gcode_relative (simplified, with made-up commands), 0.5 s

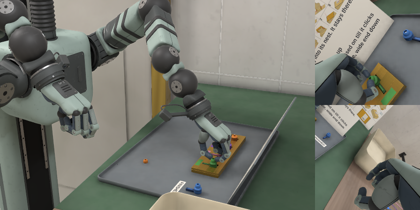R 455 -308 175, 1 1 -100, 100 0 1, 10, tips 14 23 90, 14 56 92, 6 36 62, -8 34 55. L 603 -9 29, 0 0 -100, -100 2 0, 1, tips 14 -29 90, 15 -49 91, 5 -37 59, -8 -34 53. Base. Camera 1019 -879 549, -52 78 -36, 84 55 -1

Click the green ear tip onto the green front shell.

T1 G91 G1 X0.0 Y0.0 Z0.0 A0.0 B0.0 C0.0 S10.5
T2 G91 G1 X-0.4 Y-0.7 Z1.2 A0.0 B0.0 C0.0 S6.3
T2 M100 (thumb) -0.2 4.6 -0.3
T2 M100 (index) -0.8 -5.2 -0.1
T2 M100 (middle) 0.1 0.0 1.7
T2 M100 (ring) 0.0 0.0 1.1
